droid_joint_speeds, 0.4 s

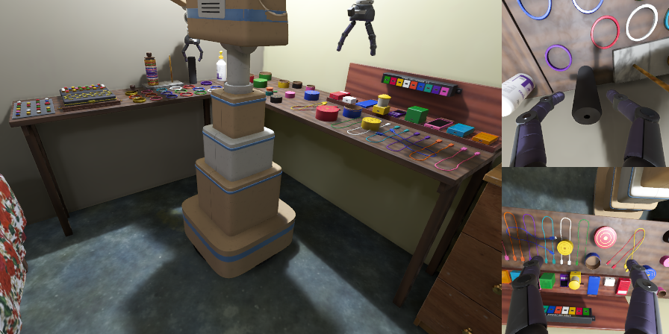R joints 130 53 -123 128 -76 17 71, 307 -338 1035, 0 0 -100, 0 100 0, 126, tips 0 -74 146, 0 74 147. L joints 95 113 -112 97 -68 -13 60, 129 673 885, 4 18 -98, -97 23 0, 66, tips 0 42 146, 0 -41 146. Torso joints 552. Base. Camera -700 -986 1142, 54 68 -49, 79 -61 3

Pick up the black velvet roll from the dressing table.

[0.00, 0.00, 0.00, 0.00, 0.00, 0.00, 0.00, 0.00, 0.000, 0.000, 0.000, 0.000, 0.000, 0.000, -0.03, -0.12, -0.01, -0.32, 0.07, 0.12, -0.15, 0.48, 0.000, 0.000, 0.000, 0.000, 0.000, 0.000, 0.000, 0.000, 0.000, 0.000]
